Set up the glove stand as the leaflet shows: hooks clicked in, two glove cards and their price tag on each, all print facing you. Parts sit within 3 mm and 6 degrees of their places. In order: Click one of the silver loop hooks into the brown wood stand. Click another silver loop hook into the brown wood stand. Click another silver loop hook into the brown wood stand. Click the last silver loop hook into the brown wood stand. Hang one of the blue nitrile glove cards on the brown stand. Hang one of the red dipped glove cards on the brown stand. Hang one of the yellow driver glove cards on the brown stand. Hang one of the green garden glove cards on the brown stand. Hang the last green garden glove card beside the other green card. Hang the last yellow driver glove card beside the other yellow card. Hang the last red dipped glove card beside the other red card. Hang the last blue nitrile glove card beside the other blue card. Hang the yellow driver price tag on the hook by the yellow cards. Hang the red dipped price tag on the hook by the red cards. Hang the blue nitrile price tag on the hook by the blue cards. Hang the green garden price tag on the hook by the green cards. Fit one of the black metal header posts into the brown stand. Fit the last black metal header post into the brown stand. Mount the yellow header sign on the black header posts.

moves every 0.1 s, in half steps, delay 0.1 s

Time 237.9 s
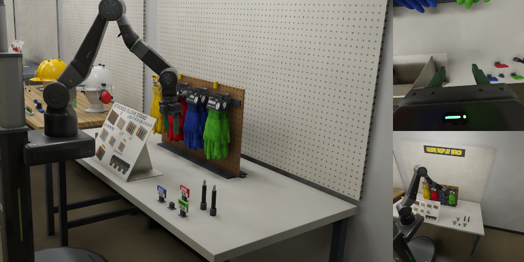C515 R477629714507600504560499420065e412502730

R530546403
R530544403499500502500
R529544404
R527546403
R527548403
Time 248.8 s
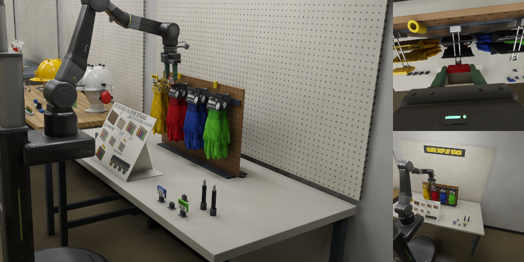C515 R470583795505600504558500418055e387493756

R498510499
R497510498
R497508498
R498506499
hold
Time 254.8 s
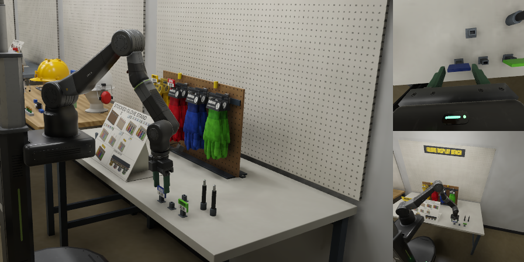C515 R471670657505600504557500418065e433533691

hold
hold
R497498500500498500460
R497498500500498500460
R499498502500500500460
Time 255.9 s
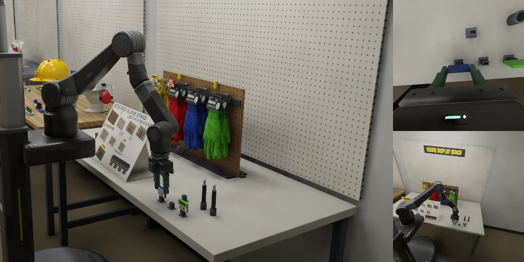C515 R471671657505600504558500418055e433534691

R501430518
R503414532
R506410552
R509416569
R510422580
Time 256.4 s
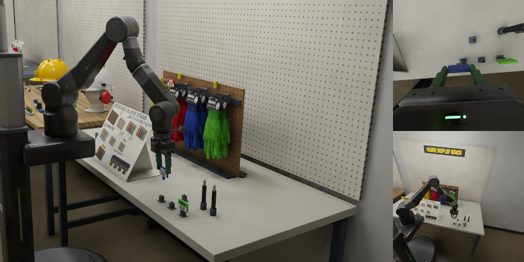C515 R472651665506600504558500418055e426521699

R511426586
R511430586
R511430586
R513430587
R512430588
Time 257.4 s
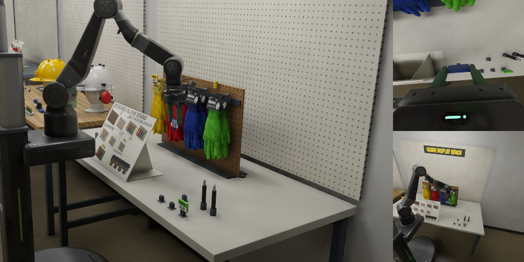C515 R480613711505600504558500418055e407499728

R512430588
R512430588
R510432587
R511430586
R513430587
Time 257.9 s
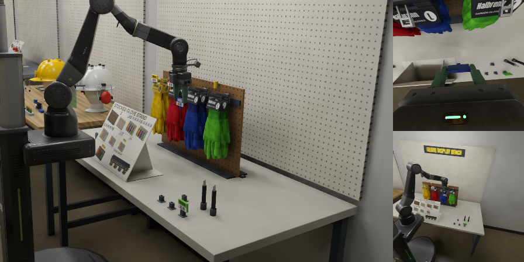C515 R484595734505600504558500418055e399495737

R514434588
R514438588
R518450580
R523466570
R523488550
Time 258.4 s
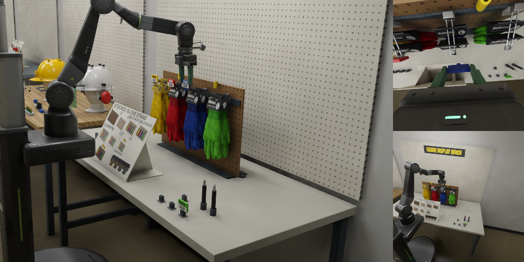C515 R490579757505600504558500418055e397495745

R520502530
R510504513
hold
hold
hold
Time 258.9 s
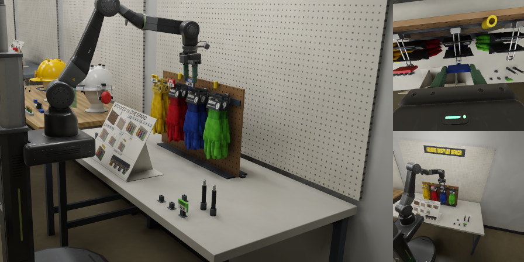C515 R494579762505600504558500418055e401498748

hold
hold
hold
R497500498
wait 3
R497500500
R497504500
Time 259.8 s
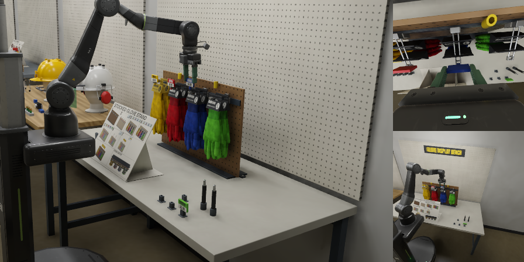C515 R494579762505600504558500418055e401498748

R497508500
R497510500
R497510500
R497508500
R497508500
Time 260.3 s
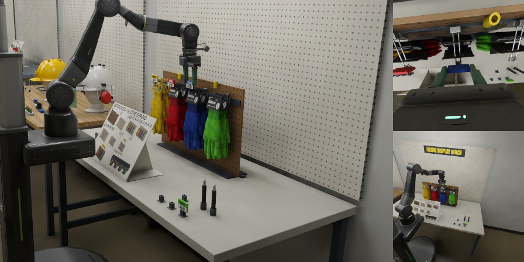C515 R494582762505600504558500418055e402498748

R497508500
R498510499
R498510499
R497510500
R497508500498498499500
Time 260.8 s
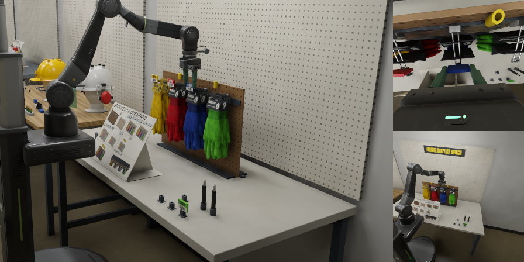C515 R494585762505600504558500418055e403498748

R497506500
R497502500500500500500
hold
hold
R497498500
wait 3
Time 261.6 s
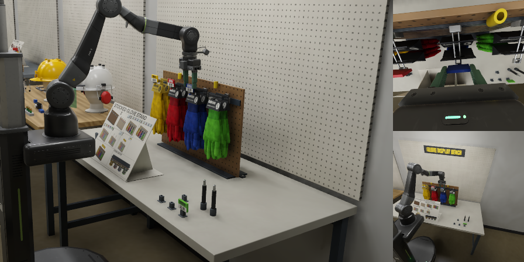C515 R494586762505600503558500419055e403499749

R497498500500500500510
hold
hold
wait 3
R492496494
R478490483
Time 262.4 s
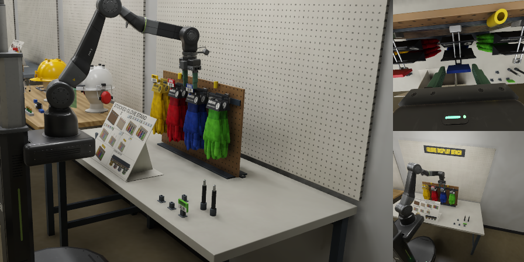C515 R494586762505600503558500419065e403499749

R467492463
R469506435
R480526413
R491542401
R498548399
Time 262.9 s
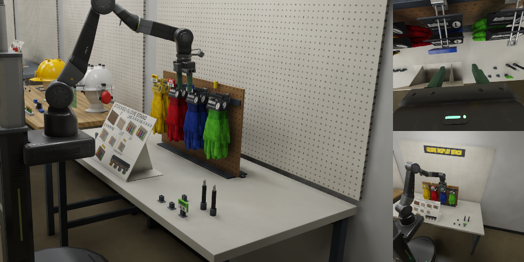C515 R488588747505600504558500419065e398495743

R501550401
R503552402
R503554402
R504552401
R504552401
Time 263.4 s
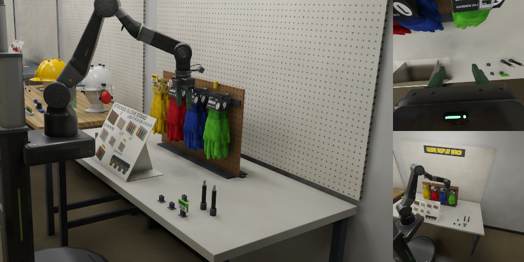C515 R488603720505600504558500419065e405498734

R504552401500500497500
R503552402
R503552402
R504552404
R504552404
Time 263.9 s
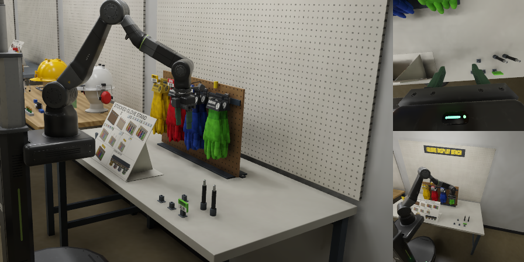C515 R489617694506600504558500419065e415505722

R504552404
R503552402
R503552402500500500500
R504552401
R506552402
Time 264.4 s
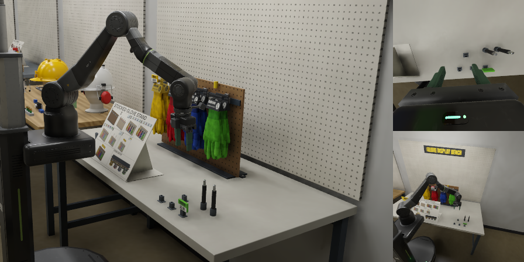C515 R490632667505600505559501419065e424516707

R504554404
R504554404
R504554404
R503556405
R503558412
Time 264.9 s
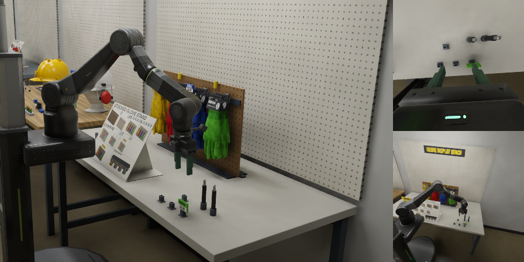C515 R492647641505600505559501419065e431532690

R502558427
R502552447
R500542473
R499530492
R500514500
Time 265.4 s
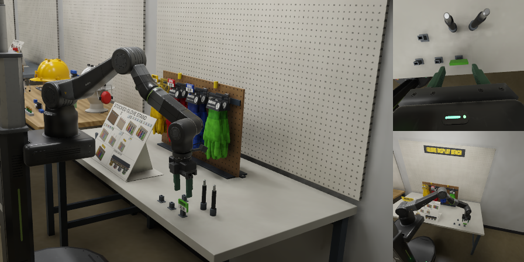C515 R492661626505600505559501419065e435548678

hold
hold
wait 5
R499510502
R500522503500502500500
R500530503
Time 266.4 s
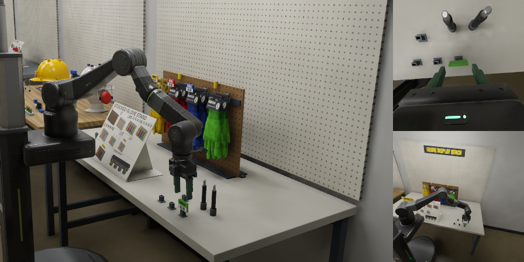C515 R492663626506600504558500419065e436550678

R499532502
R497528500
R499522502
R499510502
hold
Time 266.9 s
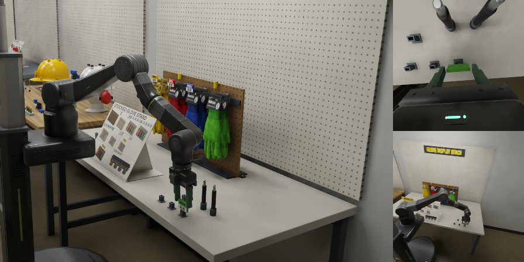C515 R493671626505600504558500418065e438555677

hold
R497498500500500500460
R497498500500500500460
R499498502498500499460
R499498502
hold
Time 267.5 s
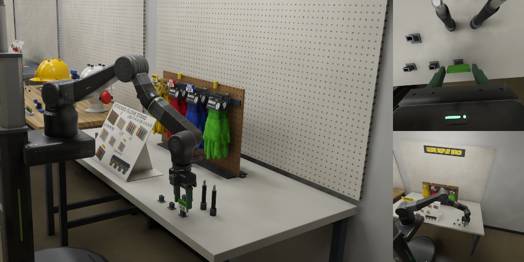C515 R493671627506600504558500418056e438555677

R498498499500500500490
R500494500500500500490
R499478502500500500490
R499456504
R501430516
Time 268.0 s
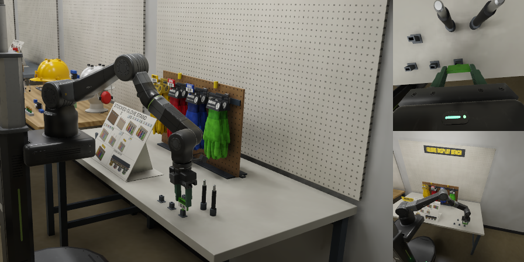C515 R493668627506600504558500418055e438554677

R505414531
R506410552
R509416569
R511422578
R514424582
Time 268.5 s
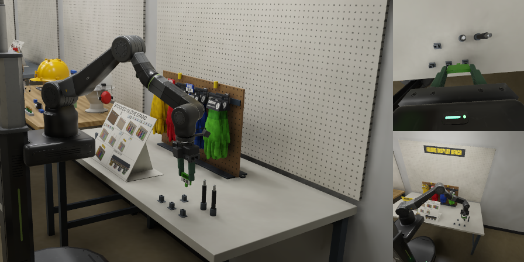C515 R495647639506600503558499418055e434538686

R512428584
R513430587
R513430587
R513428587
R511430586
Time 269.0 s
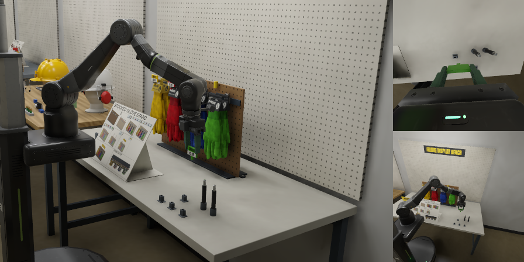C515 R499628661506600503558499418055e429523701

R511430586
R513430587
R513430587
R511430586
R512430584
